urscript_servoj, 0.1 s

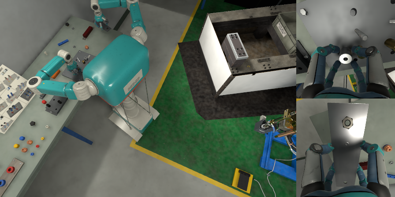R joints 78 63 -69 93 94 -90 2, 497 -300 140, -1 0 -100, 72 70 -1, 53, tips 0 -35 123, 34 0 122, 0 32 122, -31 0 122. L joints 75 48 -76 112 -98 83 34, 401 149 53, 0 -1 -100, 70 -71 0, 41, tips 0 27 123, 27 0 123, 0 -27 123, -27 0 123. Torso joints 455. Base. Camera -574 390 1298, 25 -31 -92, -79 -62 -1
servoj([1.3603, 1.1072, -1.2067, 1.6279, 1.6392, -1.5652, 0.0299]) # right
rq_move(147) # right
set_thumb([0.000, -0.035, 0.123]) # right
set_index([0.034, 0.000, 0.122]) # right
set_middle([0.000, 0.032, 0.122]) # right
set_ring([-0.031, 0.000, 0.122]) # right
servoj([1.3044, 0.8295, -1.3285, 1.9520, -1.7082, 1.4474, 0.5868]) # left
rq_move(172) # left
set_thumb([0.000, 0.027, 0.123]) # left
set_index([0.027, 0.000, 0.123]) # left
set_middle([0.000, -0.027, 0.123]) # left
set_ring([-0.027, 0.000, 0.123]) # left
set_torso([0.455])
set_base([0.000, 0.000, 0.0000])

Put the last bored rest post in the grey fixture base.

servoj([1.3615, 1.1081, -1.2059, 1.6286, 1.6403, -1.5666, 0.0302]) # right
rq_move(178) # right
set_thumb([0.000, -0.029, 0.121]) # right
set_index([0.028, -0.003, 0.121]) # right
set_middle([0.003, 0.029, 0.122]) # right
set_ring([-0.030, -0.003, 0.122]) # right
servoj([1.3222, 0.8380, -1.3134, 1.9632, -1.6843, 1.4642, 0.5913]) # left
set_ring([-0.028, 0.000, 0.123]) # left
set_base([0.000, 0.000, -0.0001])
